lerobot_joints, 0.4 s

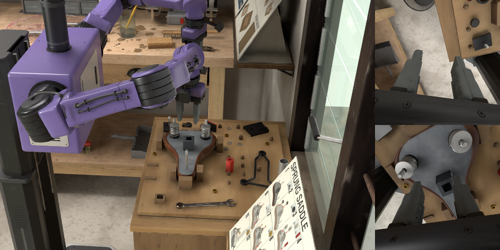R joints 110 3 75 92 84 90 -17, 407 93 950, 0 1 -100, 97 -26 0, 42. L joints 153 77 41 119 66 119 -28, 410 349 1037, 0 0 -100, -43 -90 0, 44. Torso joints 722. Base. Camera 495 -1299 1793, -5 85 -53, 100 7 1
{"right_j1.pos": 110.0, "right_j2.pos": 2.9, "right_j3.pos": 74.9, "right_j4.pos": 92.0, "right_j5.pos": 83.8, "right_j6.pos": 89.6, "right_j7.pos": -17.5, "right_grip.pos": 45, "left_j1.pos": 152.6, "left_j2.pos": 77.1, "left_j3.pos": 41.5, "left_j4.pos": 118.6, "left_j5.pos": 66.4, "left_j6.pos": 118.6, "left_j7.pos": -28.5, "left_grip.pos": 47, "t1.pos": 722.2, "forward.pos": 0.0, "left.pos": 0.0, "turn_left.pos": 0.0}

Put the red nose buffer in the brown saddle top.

{"right_j1.pos": 106.3, "right_j2.pos": 8.4, "right_j3.pos": 69.1, "right_j4.pos": 81.9, "right_j5.pos": 83.5, "right_j6.pos": 88.7, "right_j7.pos": -33.2, "right_grip.pos": 49, "left_j1.pos": 152.6, "left_j2.pos": 77.1, "left_j3.pos": 41.5, "left_j4.pos": 118.6, "left_j5.pos": 66.4, "left_j6.pos": 118.6, "left_j7.pos": -28.5, "left_grip.pos": 47, "t1.pos": 722.3, "forward.pos": 0.0, "left.pos": 0.0, "turn_left.pos": 0.0}
